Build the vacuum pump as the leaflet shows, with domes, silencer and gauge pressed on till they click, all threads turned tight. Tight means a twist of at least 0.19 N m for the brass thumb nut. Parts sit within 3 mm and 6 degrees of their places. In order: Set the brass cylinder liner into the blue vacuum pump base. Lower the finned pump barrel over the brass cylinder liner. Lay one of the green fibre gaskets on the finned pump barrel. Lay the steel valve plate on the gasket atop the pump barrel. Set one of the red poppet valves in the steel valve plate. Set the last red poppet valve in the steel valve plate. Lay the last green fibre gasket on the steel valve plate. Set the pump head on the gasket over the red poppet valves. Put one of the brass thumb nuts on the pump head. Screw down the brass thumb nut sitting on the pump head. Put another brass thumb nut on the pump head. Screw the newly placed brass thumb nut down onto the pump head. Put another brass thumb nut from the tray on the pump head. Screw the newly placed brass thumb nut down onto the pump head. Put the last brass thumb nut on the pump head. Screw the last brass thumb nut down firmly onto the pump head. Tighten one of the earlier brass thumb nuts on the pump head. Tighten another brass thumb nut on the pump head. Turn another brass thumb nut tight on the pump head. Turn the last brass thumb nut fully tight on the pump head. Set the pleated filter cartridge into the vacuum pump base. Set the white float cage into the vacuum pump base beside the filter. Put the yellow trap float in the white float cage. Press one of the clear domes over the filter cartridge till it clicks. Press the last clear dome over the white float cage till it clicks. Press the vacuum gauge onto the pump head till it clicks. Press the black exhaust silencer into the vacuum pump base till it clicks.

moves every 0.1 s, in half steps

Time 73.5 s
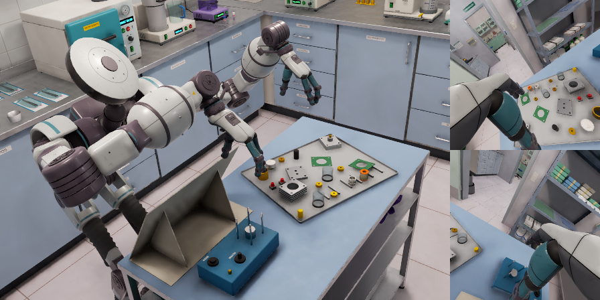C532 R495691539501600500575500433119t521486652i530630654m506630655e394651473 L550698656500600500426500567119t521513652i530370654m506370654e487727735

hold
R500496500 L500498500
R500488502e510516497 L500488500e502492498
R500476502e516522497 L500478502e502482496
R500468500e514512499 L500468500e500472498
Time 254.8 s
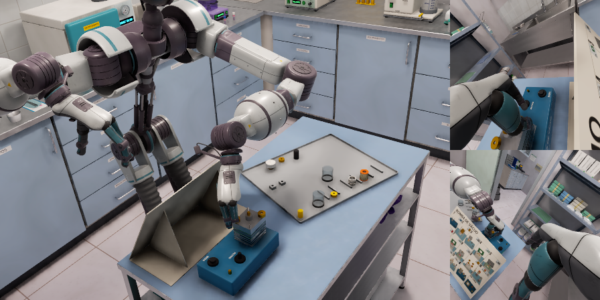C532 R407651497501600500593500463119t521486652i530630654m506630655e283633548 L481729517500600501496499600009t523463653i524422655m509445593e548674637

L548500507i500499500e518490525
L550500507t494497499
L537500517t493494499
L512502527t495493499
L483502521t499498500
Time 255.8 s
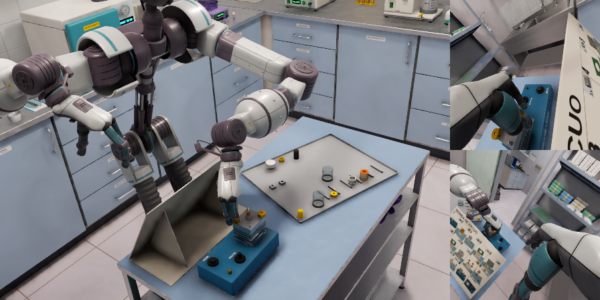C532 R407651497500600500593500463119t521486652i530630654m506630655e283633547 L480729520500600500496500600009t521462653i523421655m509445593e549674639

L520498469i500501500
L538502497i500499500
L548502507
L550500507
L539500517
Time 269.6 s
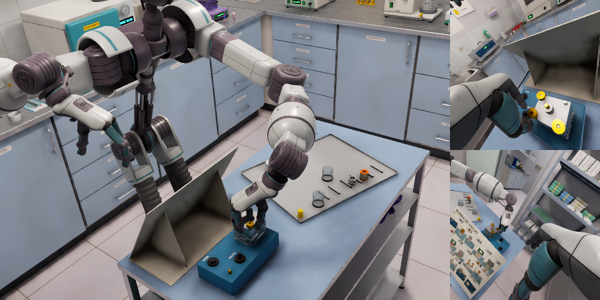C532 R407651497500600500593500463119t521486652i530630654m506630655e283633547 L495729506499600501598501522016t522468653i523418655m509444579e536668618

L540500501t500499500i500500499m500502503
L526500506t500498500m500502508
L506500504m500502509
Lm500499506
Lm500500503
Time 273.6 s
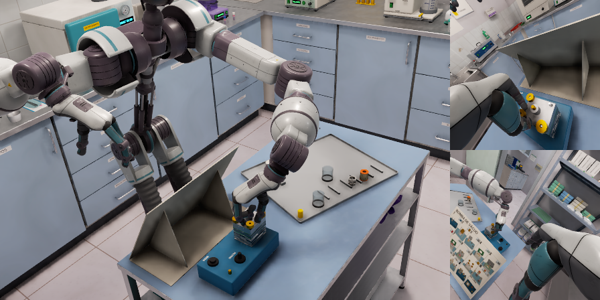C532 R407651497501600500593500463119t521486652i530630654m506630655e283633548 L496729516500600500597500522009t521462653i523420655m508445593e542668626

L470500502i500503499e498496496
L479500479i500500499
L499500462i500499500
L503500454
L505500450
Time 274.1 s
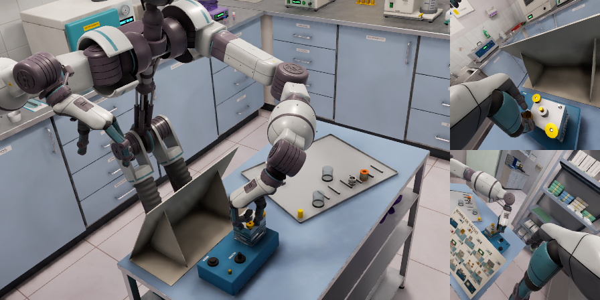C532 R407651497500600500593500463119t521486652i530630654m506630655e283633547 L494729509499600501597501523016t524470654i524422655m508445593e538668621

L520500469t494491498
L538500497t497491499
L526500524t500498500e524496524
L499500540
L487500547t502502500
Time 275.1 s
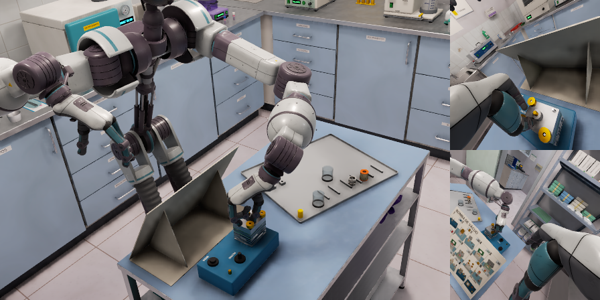C532 R407651497500600500593500463119t521486652i530630654m506630655e283633547 L493729513500600500597500522011t525465653i523422655m508445593e541669625

L505500454e469488460
L505500450t494496499i500499500
L520500469t493492499
L536502496t496492499
L526500524t500498500
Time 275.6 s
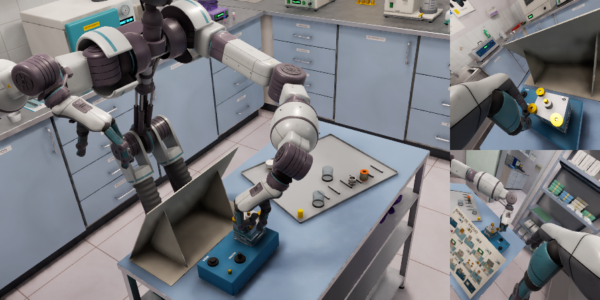C532 R407651496501600500593500463119t521486652i530630654m506630655e283633547 L498729507499600501597500522008t519461653i523421655m508445593e536667618

L499498540
L487500547t502501500
L489500543t501501500i501504499e530500536
L480502525i501506499
L468500500i500503500
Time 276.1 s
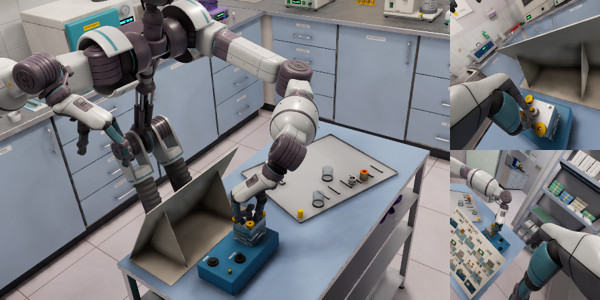C532 R407651497501600500593500463119t521486652i530630654m506630655e283633548 L494729516500600500597500522008t521462653i524422655m508445593e543668627

L477502478i500501500
L499500462
L505498452i500499500
L505500450t494496499
L520500469t493492498
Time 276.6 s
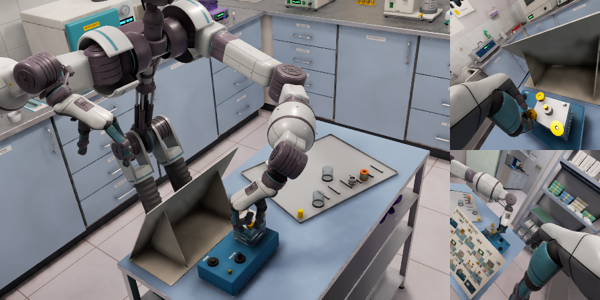C532 R407651497500600500593500463119t521486652i530630654m506630655e283632547 L494729506499600501597501522012t522466654i524422655m508445593e536668618

L538500497t497492498e506490502
L526498524t500498500
L499498540t501500500
L487502547
L489502545t501501500
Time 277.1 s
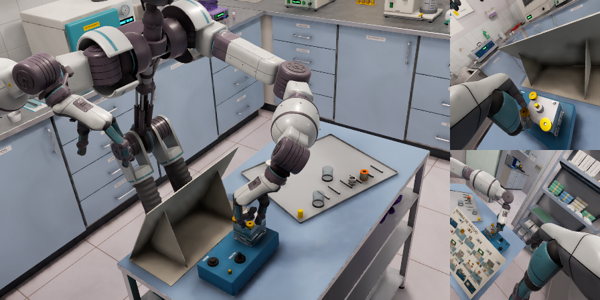C532 R407651497501600500593500463119t521486652i530630654m506630655e283633548 L496729514500600500597500522010t521462653i523417655m508445593e541668624

L480502525i501506499
L468500500
L477500478i500501500
L498500464e476490466
L505500454i500499500
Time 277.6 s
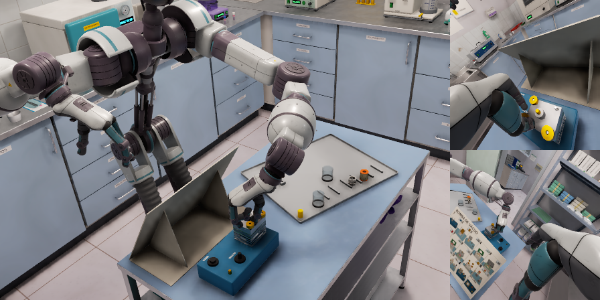C532 R407651497500600500593500463119t521486652i530630654m506630655e283633547 L493729511500600501597500523014t527468654i524422655m508445593e540668623

L505500450t494496499
L520502469t494492499
L539500493t497492499
L536498504t500498500
L516498505
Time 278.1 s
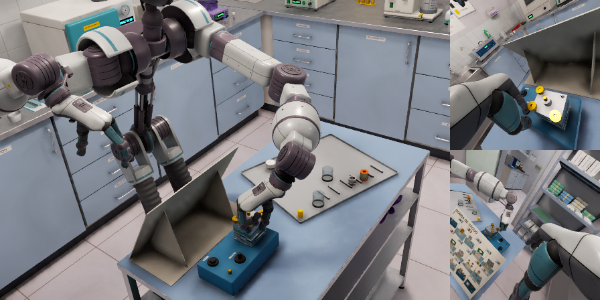C532 R407651497501600500593500463119t521486652i530630654m506630655e283633547 L499729506499600500597501522008t520461653i524421655m508445593e536667618

Lt501501500
Lt501501500
L496502502
L489500517
L484500535e528500532
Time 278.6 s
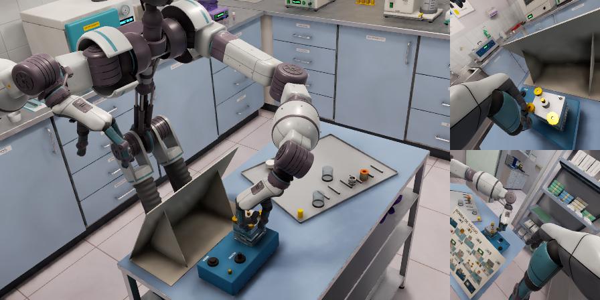C532 R407651496501600500593500463119t521486652i530630654m506630655e283633548 L498729509499600500597500522009t521462653i523420655m508445593e537668620

L487500545
L491500545
L482500527i500505499
L470500502
L479500479i500501500
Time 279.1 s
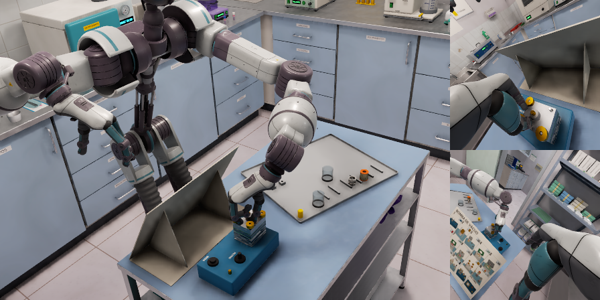C532 R407651497500600500593500463119t521486652i530630654m506630655e283633548 L492729515500600500597500522008t521463653i523422655m508445593e542668626

L499500462i500499500
L503500452
L503500452t494496499
L520500471t494491498e484488477
L540500497t497491498
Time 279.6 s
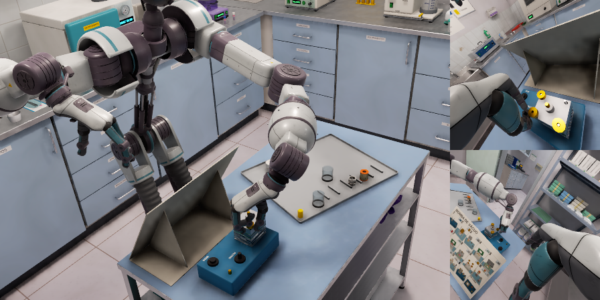C532 R407651496500600500593500463119t521486652i530630654m506630655e283633547 L496729506499600501598500522009t520463653i523421655m508445593e536667617

L527498522t500497499
L497500540t501501500
L487500547
L489500543i501504500
L480500525i501505500
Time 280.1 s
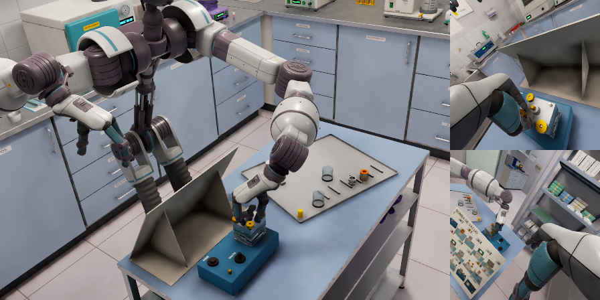C532 R407651497501600500593500463119t521486652i530630654m506630655e283633548 L496729516500600500597500522009t521462653i524420655m508445593e542668626

L470500500i500503500e496496496
L479502479i500501500
L499500462i499499500
L503500454t498499500i500499500
L505500452t494496500
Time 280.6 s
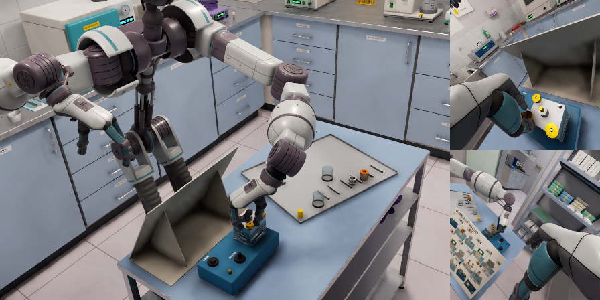C532 R407651497500600500593500463119t521486652i530630654m506630655e283632547 L494729509499600501597501523016t524470654i523421655m508445593e538668621

L520500469t494491499
L538500497t497491499
L526500524t500498499
L499500540t501501500e532500534
L487500545
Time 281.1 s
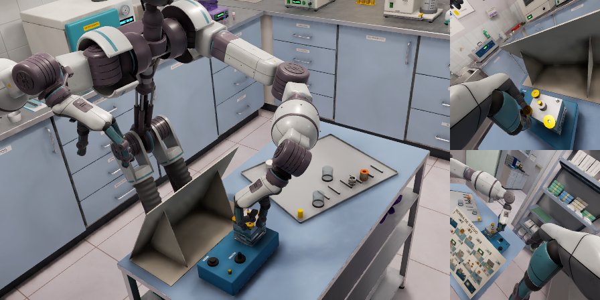C532 R407651497501600500593500463119t521486652i530630654m506630655e283633548 L497729510499600500597501522010t520461653i523417656m508445593e539668622

L489500543
L480500525t501501500i501506499
L470500502i500503499
L477500478i500501500
L499500462i500499500
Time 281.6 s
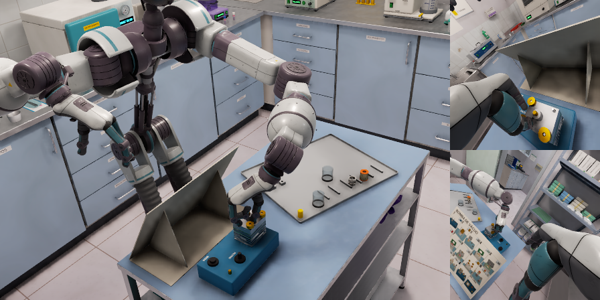C532 R407651497500600500593500463119t521486652i530630654m506630655e283633547 L493729513500600500597500522011t525465654i524422655m508445593e541669625

L505500452
L503500452t494496499e467488460
L520500471t494492498
L538498497t497491498
L526500524t500497500
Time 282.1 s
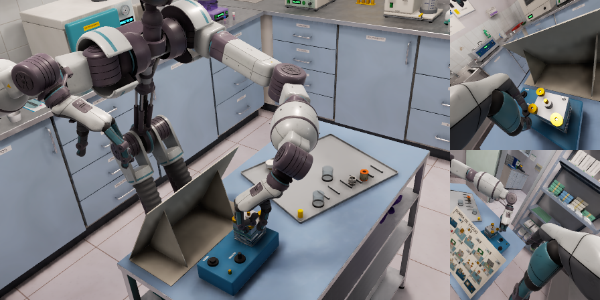C532 R407651496501600500593500463119t521486652i530630654m506630655e283633547 L498729507499600501597500522008t520461653i524421655m508445593e536667618

L499500540t501500500
L487500547
L487502543t501502500i501505499e530500536
L480500525
L470498502
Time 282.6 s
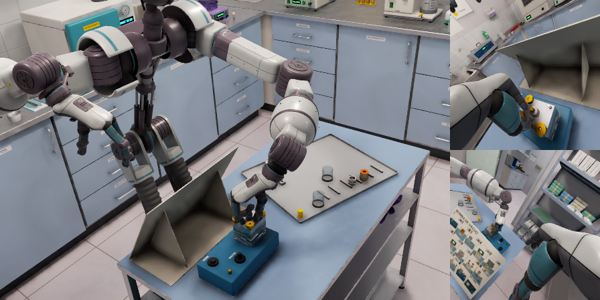C532 R407651497501600500593500463119t521486652i530630654m506630655e283633548 L494729516500600500597500522009t521463653i524422655m508445593e543668627

L479500479i499500500
L499502462
L503500454t498499500
L503500452t494496499
L520500469t494491499
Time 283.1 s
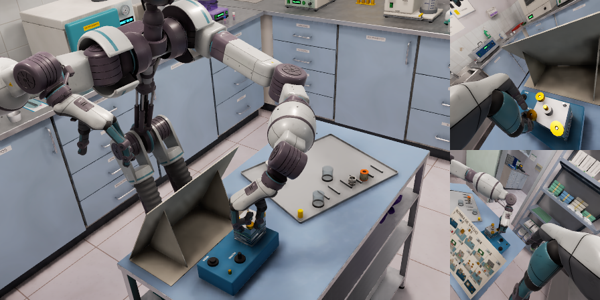C532 R407651497500600500593500463119t521486652i530630654m506630655e283633547 L494729507499600501597501522012t521466654i523421655m508445593e536668619

L538500497t497491499
L526498524t500497500e524494524
L499498540t501501500
L489500545
L489502543i501504499
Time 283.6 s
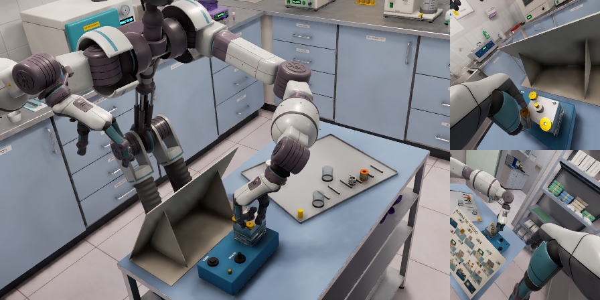C532 R407651497501600500593500463119t521486652i530630654m506630655e283633548 L496729514500600500597500522011t521462653i523417656m508445593e541668624

L478502525i501506499
L468500502
L479500479i500501500
L498500464i500499500
L503500454
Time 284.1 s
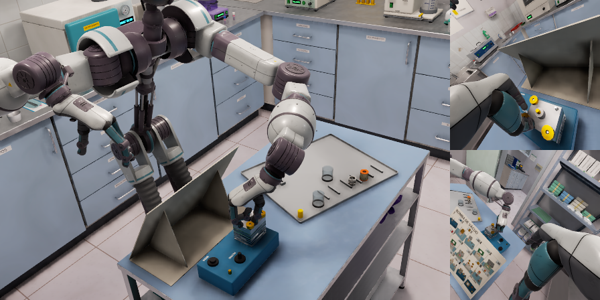C532 R407651497500600500593500463119t521486652i530630654m506630655e283633547 L493729511499600501597500523015t526469654i524422655m508445593e540669623

L503500452t495495499e467488458
L520500469t495491498
L538500497t498491498
L526500524t500498499
L499500540t501501500
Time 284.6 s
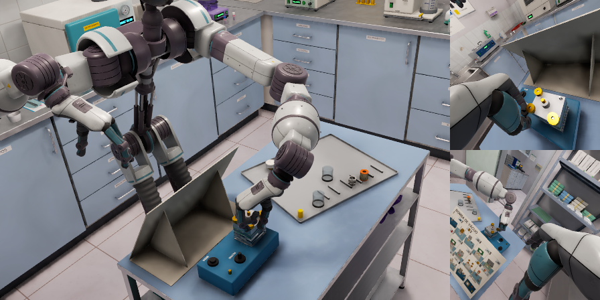C532 R407651497501600500593500463119t521486652i530630654m506630655e283633548 L498729509499600500597501522008t520461652i523419655m508445593e538667620

L487500545
L489500543e530500536
L480500525i501506499
L468500502
L477502478i499501500
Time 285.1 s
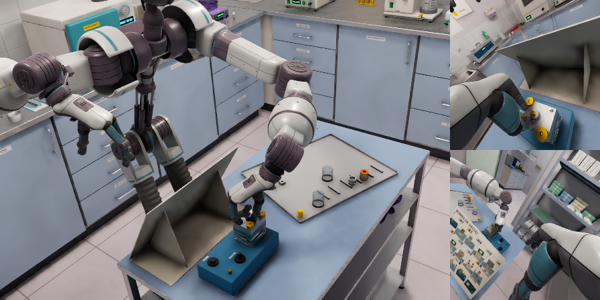C532 R407651497500600500593500463119t521486652i530630654m506630655e283633548 L492729515500600500597500522008t521463653i524423654m508445593e542668626

L499500462i499499500
L505498454t498499500
L505500452t494496499i500499500
L520500469t494492499
L539500493t497492498
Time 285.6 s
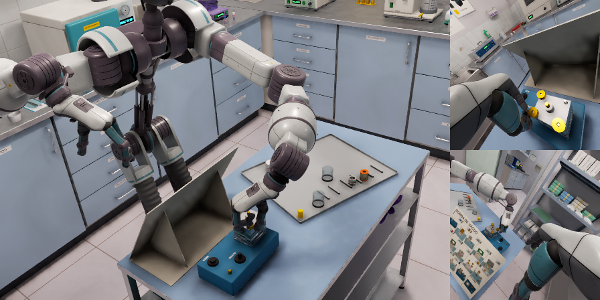C532 R407651496500600500593500463119t521486652i530630654m506630655e283633547 L496729506499600501598501522009t520463653i523421655m508445593e535668618

L536498504t500498500e510490507
hold
hold
Lt501501500
L498502498
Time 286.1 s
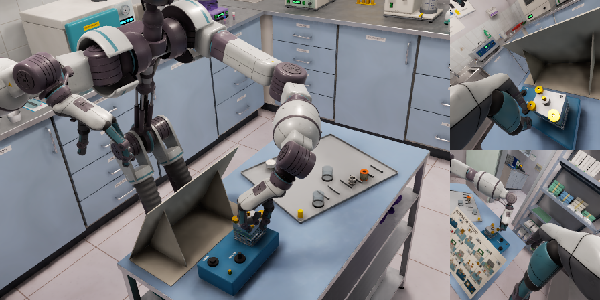C532 R407651497500600500593500463119t521486652i530630654m506630655e283633548 L500729507499600500597501522009t521462653i523421655m508445593e537667618

hold
L495500510
L486500529
L485500541
L489500547
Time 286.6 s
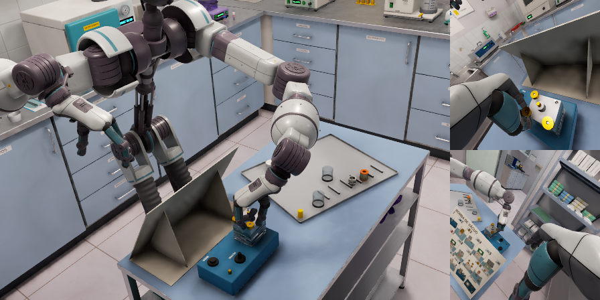C532 R407651497501600500593500463119t521486652i530630654m506630655e283633548 L496729512500600500597500522011t521463653i523417655m508445593e540668623

L485500537i501505499
L473500514
L473500490e491494485
L490500469i499500500
L505500456i500499500
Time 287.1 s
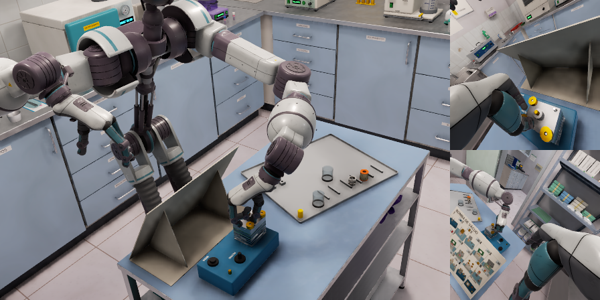C532 R407651497500600500593500463119t521486652i530630654m506630655e283633547 L493729513500600500597500522011t526465654i524422654m508445593e541668624

L503500450
L513500459t493493499
L533500482t495491498
L535500512
L512498535t501499500
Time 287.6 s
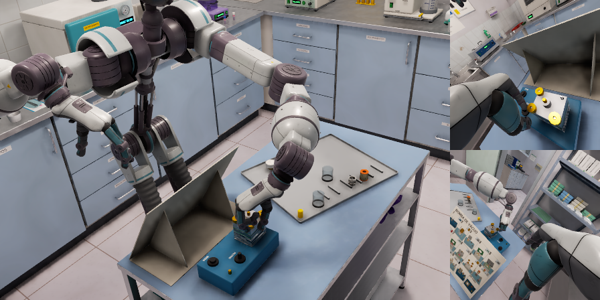C532 R407651496501600500593500463119t521486652i530630654m506630655e283633547 L498729508499600501597501522008t520461653i523420655m508445593e537667619

L491500543t502501500e532500536
L489500545i500503500
L486500535
L471500514i500506499
L473500490i500502500
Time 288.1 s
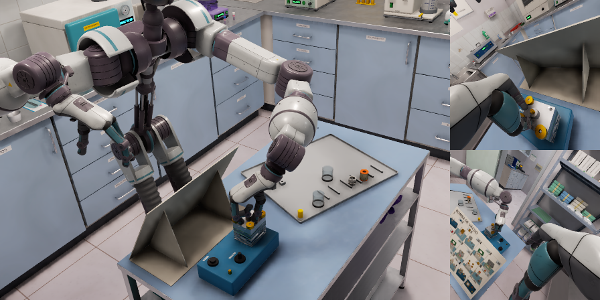C532 R407651497500600500593500463119t521486652i530630654m506630655e283633548 L493729516500600500597500522008t522462653i523422655m508445593e543668626

L490500469i500499500
L503500458i500499500
L501500450t495499500
L513502457
L533502480t492490499e493490487
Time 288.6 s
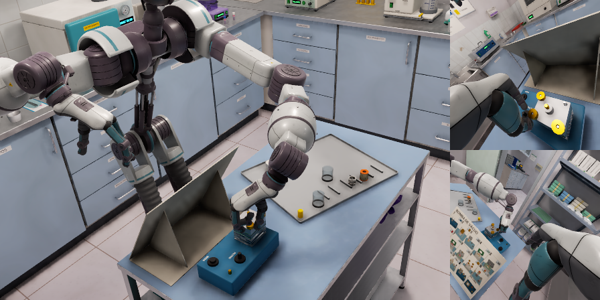C532 R407651497500600500593500463119t521486652i530630654m506630655e283633547 L495729506499600501597501522011t521465653i523422655m508445593e536668618

L535502510
L512498533t500499500
L489500545
L489500549
L486500535t501501500i501505499
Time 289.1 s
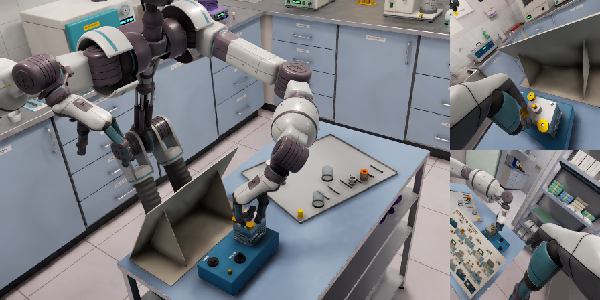C532 R407651497501600500593500463119t521486652i530630654m506630655e283633548 L496729515500600500597500522009t521462653i523420655m508445593e542668625

L471500512i501505499
L471502488i500501500e489494485
L490502469
L505498458
L503500450
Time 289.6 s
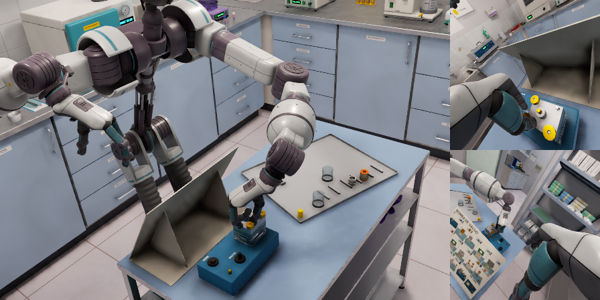C532 R407651497500600500593500463119t521486652i530630654m506630655e283632547 L493729511499600501597500523014t532468654i524422655m508445593e539668622

L515500457t492496499
L534500476t488491498
L534502508t495493498
L510498533t499498500
L491498545t501500500e534500536
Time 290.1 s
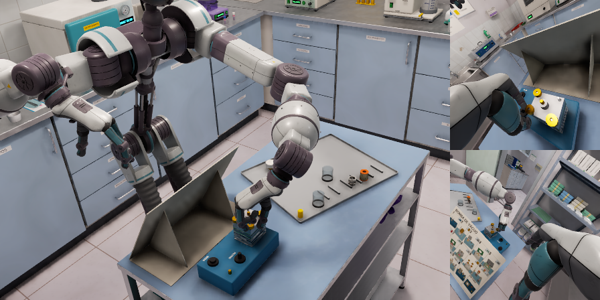C532 R407651496501600500593500463119t521486652i530630654m506630655e283633547 L497729510499600500597501522010t520462653i523418656m508445593e538668621

L491500547
L486500535t501501500
L471500512i501505499
L473502488i500501500
L490502469
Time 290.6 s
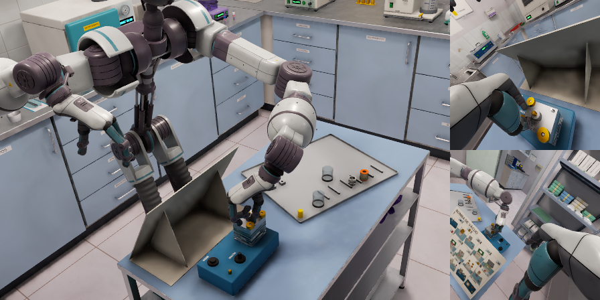C532 R407651497500600500593500463119t521486652i530630654m506630655e283633547 L493729514500600500597500522010t523464653i524422655m508445593e542668625

L503500458
L501498450
L513498459t493494499
L533500480t492490498
L535502510e515492513
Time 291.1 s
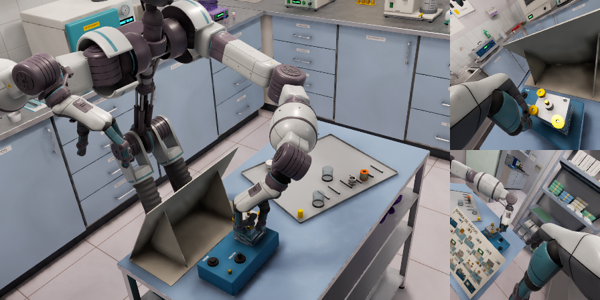C532 R407651496500600500593500463119t521486652i530630654m506630655e283633547 L498729506499600501597501522008t520462653i523421655m508445593e536668618

L512498533t500499500
L491498543
L489502549
L483502537t501501500
L471500512i501505499
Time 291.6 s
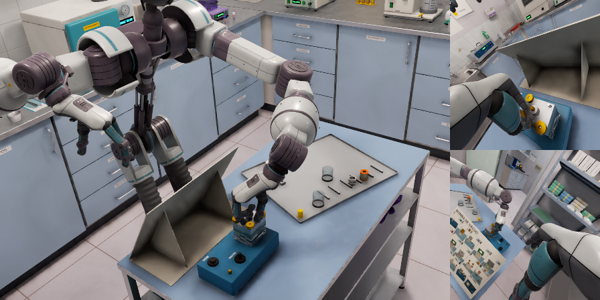C532 R407651497501600500593500463119t521486652i530630654m506630655e283633548 L495729516500600500597500522009t521463653i523421655m508445593e543668627

L473500488i500502499
L490500469i500500499
L503500458i500499500
L501500450t496497499e467488456
L511500461t494493499e474486466
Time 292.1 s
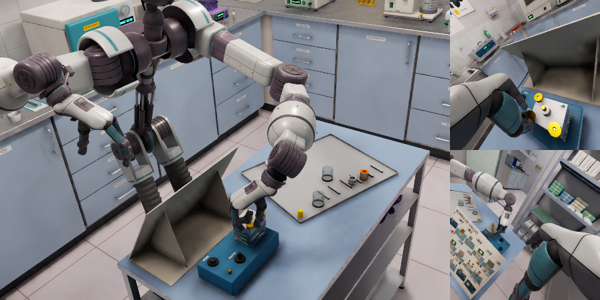C532 R407651497500600500593500463119t521486652i530630654m506630655e283633547 L494729507499600500597501522015t522469654i524421655m508445593e537668620

L533500482t496490498
L540500501t499495499
L526502508t501499500
L508500505t501501500
hold
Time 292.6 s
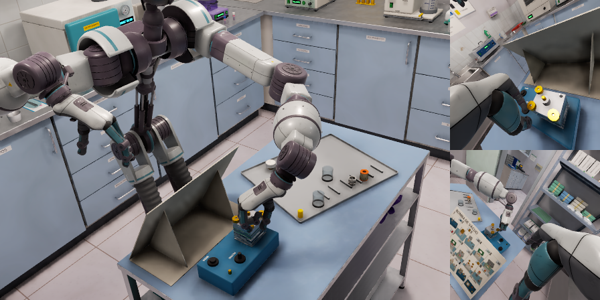C532 R407651497500600500593500463119t521486652i530630654m506630655e283633548 L500729507499600500597501522008t521462653i524421655m508445593e537667619

hold
hold
L500476500t500503500i499498500
L503454508500498500500t500506500i499494500
L518448535500492500500e543474541
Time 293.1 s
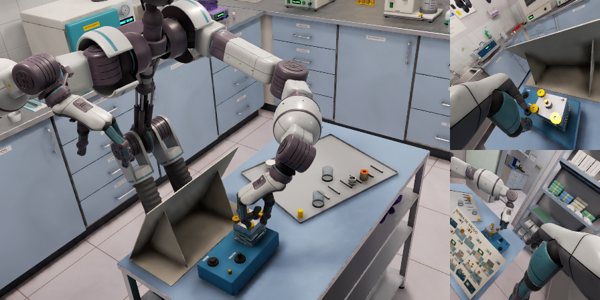C532 R407651497501600500593500463119t521486652i530630654m506630655e283633548 L500723508500600500597500523014t521466653i523418655m508445593e538665619

L532458564500484500500
L542474585500480500500
L546494595500478502500e570504613
L547510597500476502500e564506619
L543514597500476502500e556506618
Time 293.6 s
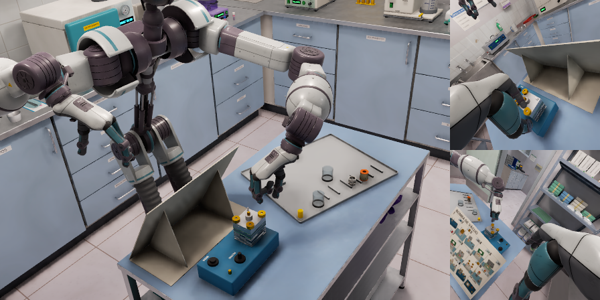C532 R407651497501600500593499463119t521486652i530630654m506630655e283633548 L512719532500600499591500543017t521468653i523416655m508445593e556663646

L539522599502476502500e546510617
L537526599502476500500e538510617
L535526599500478500500e530506616
L531528598500478502500e524506618
L531526598500476502500e518502618
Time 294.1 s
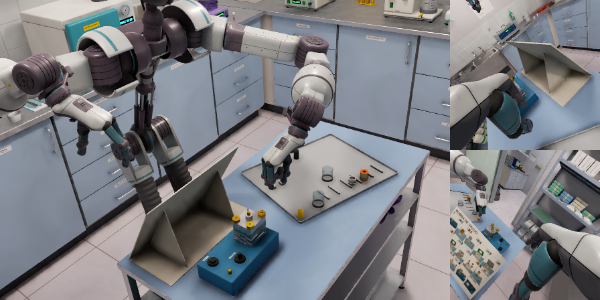C532 R407651497501600500593499463119t521486652i530630654m506630655e283633548 L521726558500600499579500561017t521468653i523416655m508445593e566665678

L529528600502476500500
L525526600502476500500
L523526600502476502500
L521526602500478502500e494492618
L519526604500478500500e488486617
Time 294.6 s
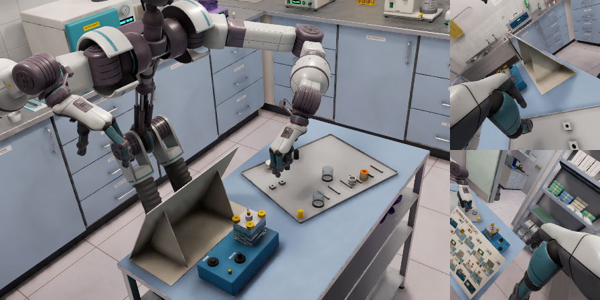C532 R407651497501600500593500463119t521486652i530630654m506630655e283633548 L527733586500600500563500577017t521468653i523416655m508445593e567664711

L517526603500476500500e480488617
L515526603502476500500e476486615
L513528603502478500500e470482610
L509528603500478500500e464478610
L509526603500476500500
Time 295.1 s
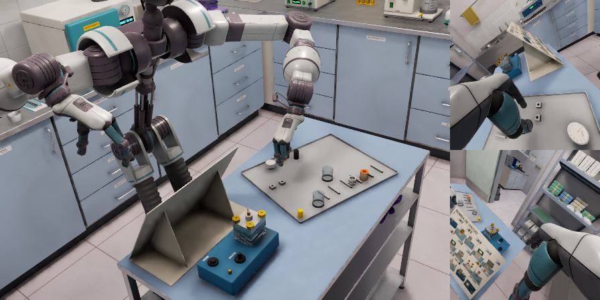C532 R407651497501600500593500463119t521486652i530630654m506630655e283632548 L531740614500600500545500590017t521468653i523416655m508445593e559659742

L505528605502476500500
L503526602500478500500
L501530600500478500500
L502536594502478500500
L500540582502482500500
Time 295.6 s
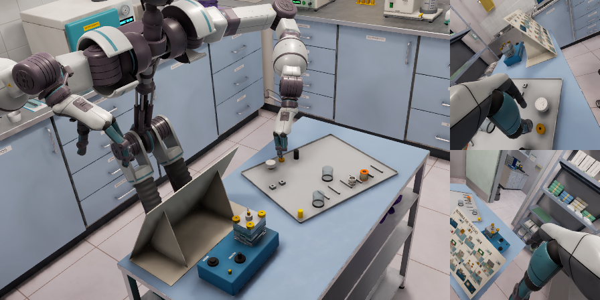C532 R407651497501600500593500463119t521486652i530630654m506630655e283633548 L532749641500600500525500597017t521468653i523416655m508445593e546651768

L500542552500490500500
L500538522500496500500
L502524506
hold
hold
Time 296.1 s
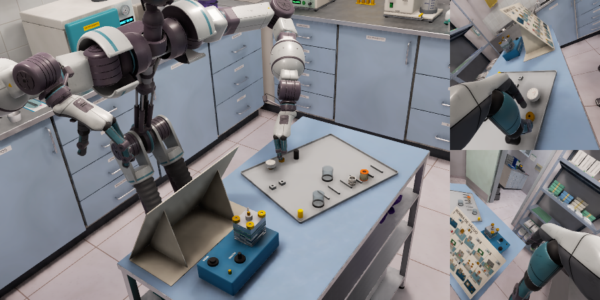C532 R407651497500600500593500463119t521486652i530630654m506630655e283633547 L532755646500600500522500598017t521468653i523416655m508445593e543650773

hold
hold
hold
hold
hold
hold
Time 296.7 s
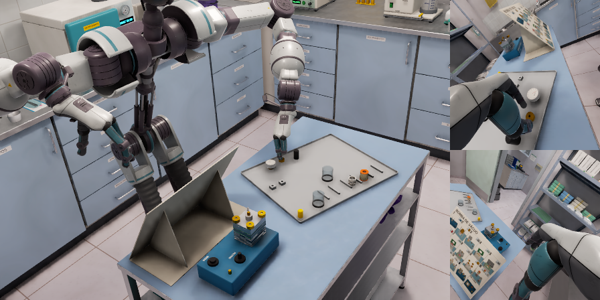C532 R407651497500600500593500463119t521486652i530630654m506630655e283633547 L532755646500600500522500598017t521468653i523416655m508445593e543650773

hold
L502512498500498502500
L502526498
L500530498
L500526500
